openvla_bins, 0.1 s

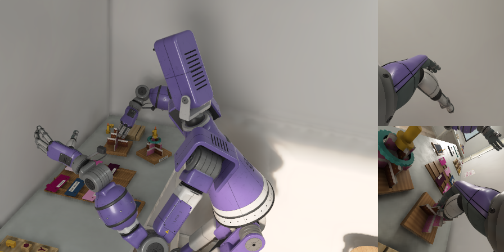R -315 44 2195, -49 76 43, -12 43 -89, 0, tips 12 40 124, 22 53 124, 4 52 125, -10 43 56. L -426 19 1507, -31 -61 73, 89 9 45, 96, tips 15 12 123, 21 -106 124, 4 -106 125, -13 -107 122. Base. Camera 1166, 8 -88 -47

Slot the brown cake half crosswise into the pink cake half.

128 128 128 128 127 127 0 128 128 128 128 128 128 128 128 128 128 128 128 128 128 128 128 128 128 255 128 128 128 128 128 128 128 128 128 128 128 128 128 128 128
